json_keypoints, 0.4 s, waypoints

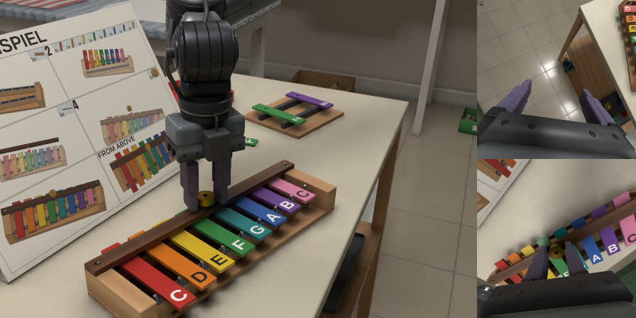R 598 -333 71, 0 0 -100, -95 31 0, 34. L 456 93 164, 40 -15 -91, -26 -97 5, 94. Base. Camera 1030 160 474, -63 -62 -47, -71 70 2
{"right": {"points": [598.1, -332.4, 190.9, 624.2, -341.3, 71.0, 572.6, -324.5, 70.8]}, "left": {"points": [408.7, 111.1, 272.8, 441.6, 38.2, 166.8, 471.0, 148.2, 161.5]}, "base": [0.0, 0.0, 0.000]}

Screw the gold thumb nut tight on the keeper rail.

{"right": {"points": [597.2, -332.4, 190.7, 621.0, -318.5, 70.9, 574.9, -346.9, 70.6]}, "left": {"points": [408.8, 111.3, 272.9, 441.8, 38.4, 166.8, 471.1, 148.4, 161.6]}}
